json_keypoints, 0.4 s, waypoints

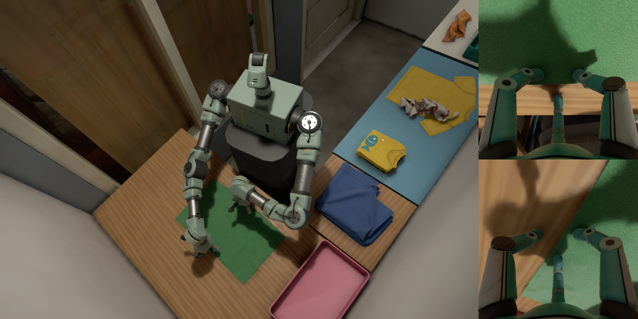R 644 -24 802, 8 -2 -100, -97 22 -9, 54, tips 0 -35 147, 30 18 146, -30 17 146. L 360 39 799, -1 0 -100, 29 -96 0, 54, tips 0 35 146, 31 -17 146, -30 -17 147. Base. Camera 674 439 2204, -32 -35 -88, -50 85 -16
{"right": {"points": [633.8, -22.3, 921.1, 679.9, -32.3, 804.7, 608.0, -16.1, 798.4], "thumb": [0.0, -35.1, 146.5], "index": [30.2, 17.7, 146.4], "middle": [-30.1, 17.3, 146.5]}, "left": {"points": [360.9, 39.0, 919.1, 371.2, 3.6, 799.0, 349.4, 74.4, 799.2], "thumb": [0.0, 35.0, 146.4], "index": [30.5, -17.2, 146.5], "middle": [-30.5, -17.3, 146.7]}, "base": [0.0, 0.0, 0.000]}

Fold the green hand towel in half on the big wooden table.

{"right": {"points": [634.3, -22.4, 914.4, 680.4, -32.3, 798.0, 608.5, -16.1, 791.7], "thumb": [0.0, -35.3, 146.4], "index": [30.2, 18.0, 146.3], "middle": [-30.2, 17.4, 146.4]}, "left": {"points": [361.0, 38.6, 913.1, 371.3, 3.2, 793.1, 349.6, 73.9, 793.1], "thumb": [0.0, 35.1, 146.4], "index": [30.7, -17.2, 146.4], "middle": [-30.6, -17.2, 146.7]}, "base": [0.1, 0.0, 0.000]}
